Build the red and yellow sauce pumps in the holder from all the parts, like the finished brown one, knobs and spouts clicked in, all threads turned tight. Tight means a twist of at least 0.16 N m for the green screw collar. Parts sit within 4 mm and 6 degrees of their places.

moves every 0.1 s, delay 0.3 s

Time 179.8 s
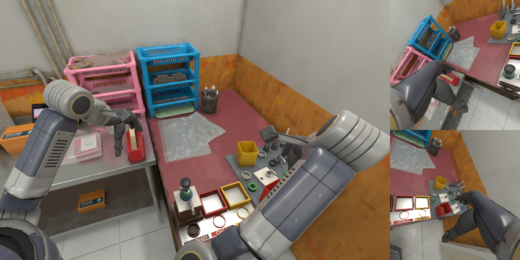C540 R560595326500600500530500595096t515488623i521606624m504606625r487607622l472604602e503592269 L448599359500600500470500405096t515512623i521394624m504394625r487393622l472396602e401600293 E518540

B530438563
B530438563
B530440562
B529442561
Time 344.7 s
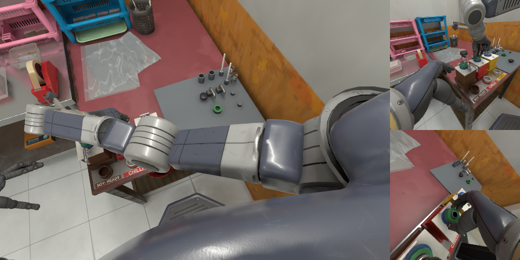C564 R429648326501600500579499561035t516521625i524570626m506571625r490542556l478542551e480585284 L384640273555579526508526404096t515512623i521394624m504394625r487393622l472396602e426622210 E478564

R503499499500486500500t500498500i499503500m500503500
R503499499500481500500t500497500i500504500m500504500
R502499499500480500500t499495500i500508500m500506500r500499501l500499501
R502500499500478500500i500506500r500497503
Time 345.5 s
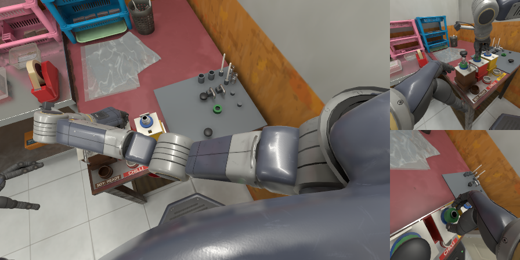C564 R429648325501600500555499584047t516515625i524578626m506577625r490541557l478541551e490600282 L384640273555579526508526404096t515512623i521394624m504394625r487393622l472396602e426622211 E478564

R501499499500451500500r500500502l501499504
R500499499500451501500r500500502l500500502
R501499499500451501500r500500502
R501499500500451500500r500500502
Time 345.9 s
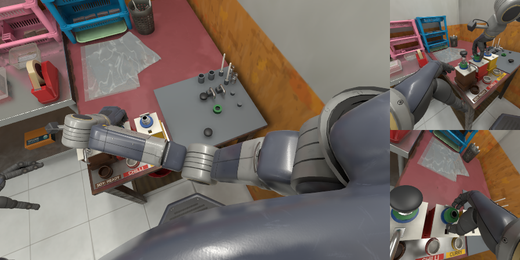C564 R429648326501600500490500600048t515515625i524578626m506578625r490540562l479539557e507614282 L384640273555579526508526404096t515512623i521394624m504394625r487393622l472396602e426622211 E478564

R501499500499451500500
R501499500499451501500
R501499500499451501500
R501499500499451500500
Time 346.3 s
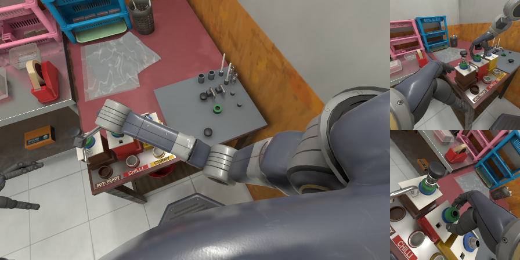C564 R429648325502600501424501565048t515515625i524578626m506578625r490540565l478539559e520620284 L384640273555579526508526404096t515512623i521394624m504394625r487393622l472396602e426622211 E478564

R501499501499451500500
R501499500498451500500
R501498500498451500500
R501498500499453500500
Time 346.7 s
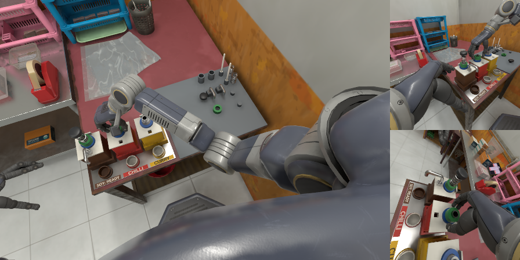C564 R429649325502600502400502496048t515515625i524578626m506578625r490540566l479539559e520617293 L384640273555579526508526404096t515512623i521394624m504394625r487393622l472396602e425622210 E478564

R501497499499470501500
R502497499499489501500
hold
hold
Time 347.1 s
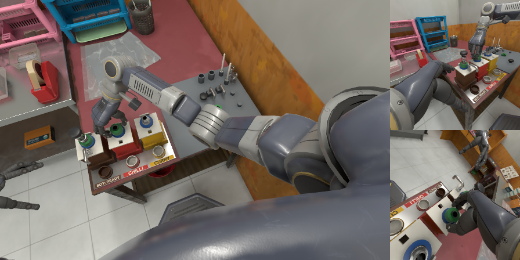C564 R429649325501600501429502429048t515515625i524578626m506578625r490540566l478539559e509603306 L384640273555579526508526404096t515512623i521394624m504394625r487393622l472396602e426622210 E478564

R501500500500490499500t500504499i500495499m501497500
R501500500500478499500t500506499i500494499m501495500
R500499500500474500500t500505500i500494500
R501500499500477500500t500504500i500495500m500495500
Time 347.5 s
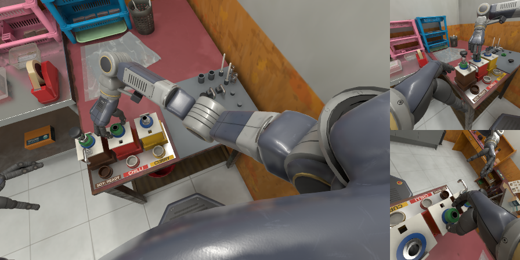C564 R429648325500600500437501423048t515515625i524578626m506578625r490540566l478539559e507601307 L384640273555579526508526404096t515512623i521394624m504394625r487393622l472396602e426622210 E478564

R502499499500488500500t500503500i500501500m500495500
Rt499500500i500499500m499500500
Rt500505499i499497499m500499499
R503499499500500500500t500508499i499494499m500497499r500500497l501500497
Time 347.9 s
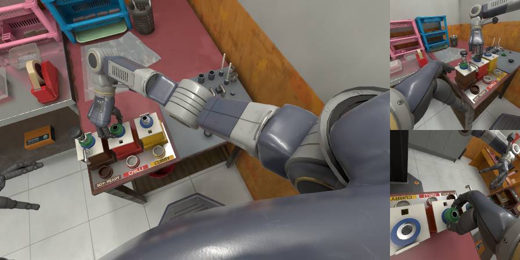C564 R429649325501600501467501406038t516520624i524573626m507573625r490540566l478539559e496587310 L384640273555579526508526404096t515512623i521394624m504394625r487393622l472396602e426622210 E478564

R502499499t500507499i500496499m500497499
R501499499500503500500t500507499i500496499m500496499r500500497
R501499499500513500500r500500497l501500498
R502499499501522501500t500508499i499495500m500496499r500500497l500500498
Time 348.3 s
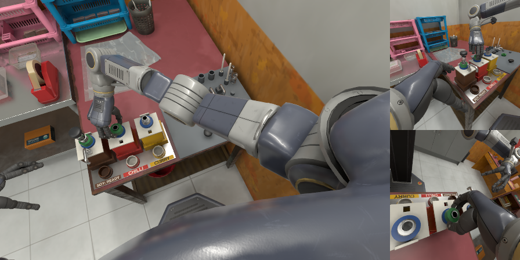C564 R429649325501600500470501405037t515521624i523572625m506573625r490540565l479539559e495585310 L384640273555579526508526404096t515512623i521394624m504394625r487393622l472396602e426622210 E478564

R503498499501526501500t501508499l500500498
R502499499500529500500r500500497l500500498
R501500499500539500500t502507499l500501498
R501500499501550500500
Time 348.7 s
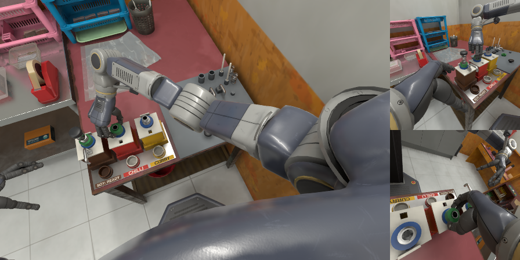C564 R429649325501600501453501412036t514521624i524572625m506573625r490540561l479539555e502594309 L384640273555579526508526404096t515512623i521394624m504394625r487393622l472396602e426622210 E478564

R502499499501554500500t502508499m500495499r500501498l500501498
R502500500500554500500t502509499i499495499
R501500500501553500500t502510498i499494498m500494498l500501499
R501500499501552500500t502511498r499501499l500501499e505513470
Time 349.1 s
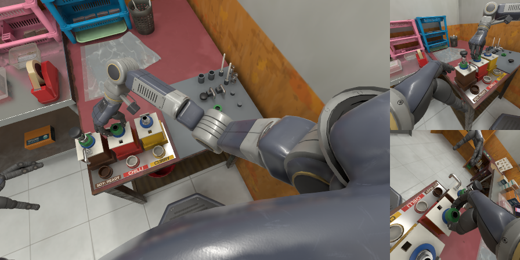C564 R429649325502600501411502454036t515521624i524571626m506573625r490540558l479540553e515610301 L384640273555579526508526404096t515512623i521394624m504394625r487393622l472396602e426622210 E478564

R501500499501551500500e492508466
R501500500501551500500i499494499r499502499e483502468
R501501499501552499500
R501501499501554499500
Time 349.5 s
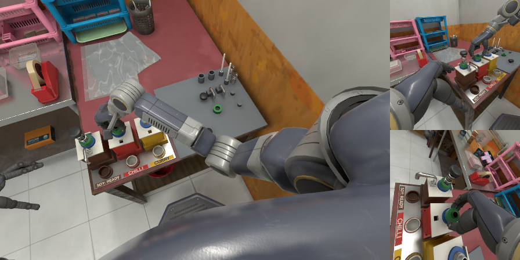C564 R429649325501600500406501533035t515522624i524571625m506572625r490541557l478541551e521619287 L384640273555579526508526404096t515512623i521394624m504394625r487393622l472396602e426622210 E478564

R501501500501555499500
R502500500501554499500
R502500499501553499500
R502500499501552500500
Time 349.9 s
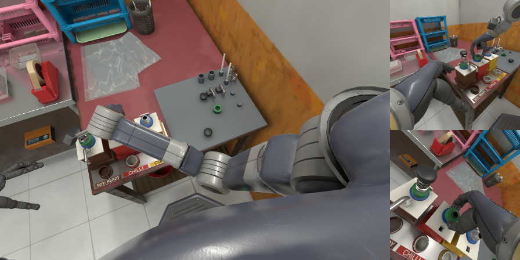C564 R429649326500600500468500595035t516522624i524571625m506572625r490542556l478541551e509616278 L384640274555579526508526404096t515512623i521394624m504394625r487393622l472396602e426622211 E478564

R502500499501543500500
R502500499500531500500
R502500499500525500500t500509498i499495499m500496499
R502500500500524500500t500507499i499496500r500501500
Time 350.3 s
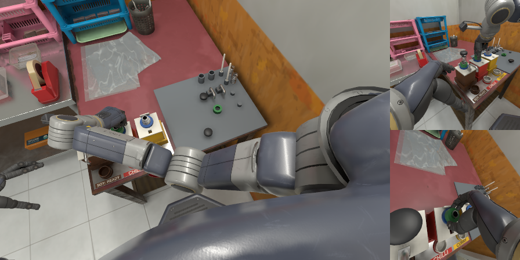C564 R429649326501600501538499592035t516522624i524571625m506572625r490542556l478541551e494606277 L384640274555579526508526404096t515512623i521394624m504394625r487393622l472396602e426622211 E478564

R503499499500520500500
R503499499500510500500m500497500
Ri499496499
hold
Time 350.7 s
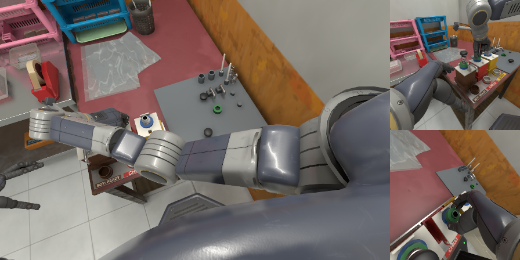C564 R429649326501600501574499568035t515521624i524571625m506572625r490542556l478541551e482590281 L384640273555579526508526404096t515512623i521394624m504394625r487393622l472396602e426622211 E478564

hold
R502499499500502500500t500505499i500498499m500498499
Rt500501500i500500501m500499500
R502500499500495500500t500499500i500501500m500502500
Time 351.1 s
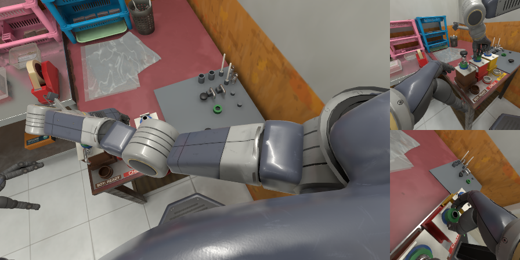C564 R429649326501600501579499561035t515520624i524571626m506572625r490543556l478541551e480585282 L384640273555579526508526404096t515512623i521394624m504394625r487393622l472396602e426622211 E478564

R502499499500486500500t500497500i500503500m500503500
R503499499500482500500t500496500i500504500m500504500
R503499499500481500500t500495500i500507500m500505500r500499502l500499501
R501499499500481501500i500505500r500498503l500499503
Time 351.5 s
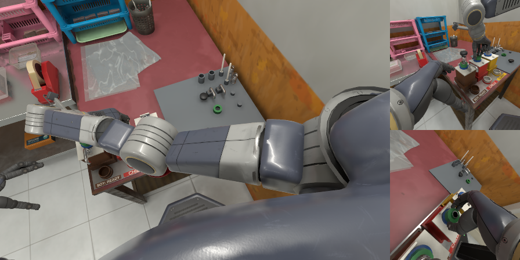C564 R429649326501600500578499562037t515520625i524572626m506572626r490543556l478541551e480585282 L384640273555579526508526404096t515512623i521394624m504394625r487393622l472396602e426622210 E478564

R501500500500472501500t500499500r500497505
R501500500500460500500r500499506l501499505
R502500499499453500500r500499505
R502499499499451500500r500500504
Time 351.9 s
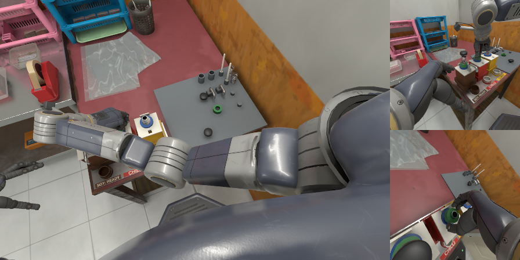C564 R429649326501600501558499582048t515515625i524578626m506578625r490542558l478541552e488599278 L384640273555579526508526404096t515512623i521394624m504394625r487393622l472396602e426622211 E478564

R502499499500451500500l500500502
R501499499500451501500r500500502l500500502
R500499500500451501500
R501499500500451500500
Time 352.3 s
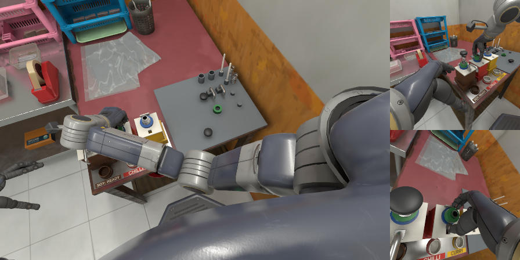C564 R429649325501600500484500599048t515515625i524579626m506579625r490540564l479540557e509617278 L384640273555579526508526404096t515512623i521394624m504394625r487393622l472396602e426622211 E478564

R501499500499451500500l501500501
R501499500499451501500
R501499500499452501500e495494518
R501499500499451500500
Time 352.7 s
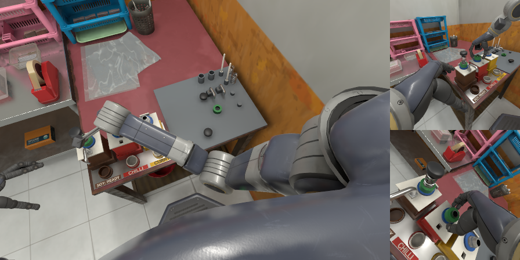C564 R429649325502600501427501568048t515515625i524579626m506579625r490540566l478539559e518620279 L384640273555579526508526404096t515512623i521394624m504394625r487393622l472396602e426622211 E478564

R501499500499451500500
R501498501498451500500
R501498500498451500500
R501498500499452500500
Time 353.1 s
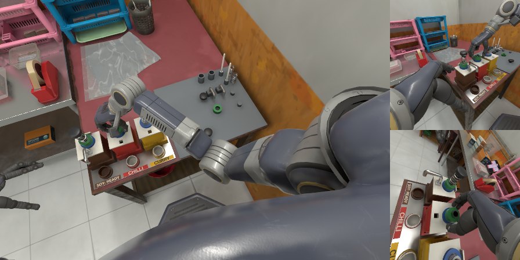C564 R429649325502600502401502490048t515515625i524579626m506579625r490540566l479539559e515616291 L384640273555579526508526404096t515512623i521394624m504394625r487393622l472396602e425622210 E478564

R502498500499466500500
R502498499499486500500
hold
hold
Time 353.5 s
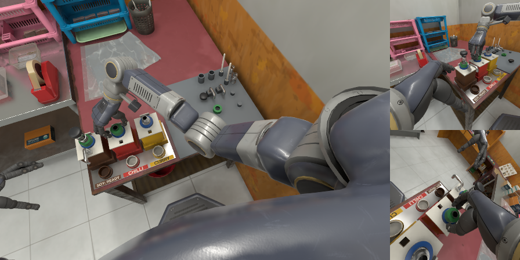C564 R429649326501600501432502427048t515515625i524579626m506579625r490540566l479539559e505602303 L384640273555579526508526404096t515512623i521394624m504394625r487393622l472396602e426622210 E478564

hold
hold
hold
R499500500
